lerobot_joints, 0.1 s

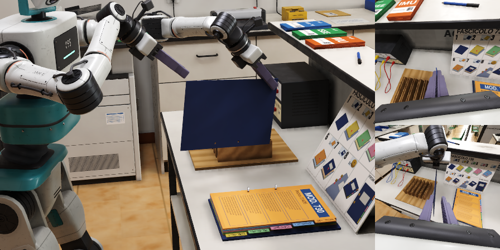R joints 86 37 -61 126 -116 84 60, 481 -29 365, 62 42 -66, 47 -87 -11, 24. L joints 92 3 -81 45 -134 87 71, 732 146 276, 53 36 -77, 52 -85 -3, 2. Torso joints 380. Base. Camera 745 -1694 786, -14 93 -33, 99 14 -4
{"right_j1.pos": 86.1, "right_j2.pos": 36.6, "right_j3.pos": -61.5, "right_j4.pos": 126.4, "right_j5.pos": -115.9, "right_j6.pos": 83.7, "right_j7.pos": 59.8, "right_grip.pos": 19, "left_j1.pos": 91.8, "left_j2.pos": 3.0, "left_j3.pos": -80.9, "left_j4.pos": 45.1, "left_j5.pos": -133.5, "left_j6.pos": 87.0, "left_j7.pos": 70.9, "left_grip.pos": 2, "t1.pos": 379.7, "forward.pos": 0.0, "left.pos": 0.0, "turn_left.pos": 0.0}

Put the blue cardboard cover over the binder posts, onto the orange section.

{"right_j1.pos": 88.9, "right_j2.pos": 33.2, "right_j3.pos": -62.4, "right_j4.pos": 124.7, "right_j5.pos": -115.2, "right_j6.pos": 85.8, "right_j7.pos": 57.6, "right_grip.pos": 19, "left_j1.pos": 91.9, "left_j2.pos": 3.0, "left_j3.pos": -80.8, "left_j4.pos": 44.9, "left_j5.pos": -133.3, "left_j6.pos": 87.0, "left_j7.pos": 70.7, "left_grip.pos": 0, "t1.pos": 379.7, "forward.pos": -0.1, "left.pos": 0.0, "turn_left.pos": 0.0}
